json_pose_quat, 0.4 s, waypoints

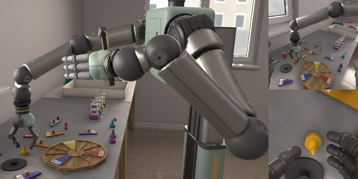R 653 -170 50, 0 0 -100, -100 -2 0, 40, tips 0 -28 144, 23 29 146, 0 29 146, -23 30 146. L 379 226 462, 33 -93 -16, -94 -34 4, 126, tips 0 76 145, 23 -74 147, 0 -74 147, -23 -74 147. Base. Camera 411 1044 585, -19 -95 -23, -98 19 4
{"right": {"position": [0.653, -0.170, 0.050], "rotation": [0.000, 0.715, -0.699, -0.002], "gripper": 0.040, "thumb": [0.000, -0.028, 0.144], "index": [0.023, 0.029, 0.146], "middle": [0.000, 0.029, 0.146], "ring": [-0.023, 0.030, 0.146]}, "left": {"position": [0.379, 0.226, 0.462], "rotation": [0.384, 0.631, -0.428, 0.521], "gripper": 0.126, "thumb": [0.000, 0.076, 0.145], "index": [0.023, -0.074, 0.147], "middle": [0.000, -0.074, 0.147], "ring": [-0.023, -0.074, 0.147]}, "base": [0.000, 0.000, 0.000]}

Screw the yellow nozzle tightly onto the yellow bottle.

{"right": {"position": [0.654, -0.170, 0.022], "rotation": [0.002, 0.715, -0.699, 0.001], "gripper": 0.043, "thumb": [0.000, -0.031, 0.145], "index": [0.023, 0.029, 0.147], "middle": [0.000, 0.030, 0.146], "ring": [-0.023, 0.029, 0.147]}, "left": {"rotation": [0.384, 0.630, -0.428, 0.521]}}
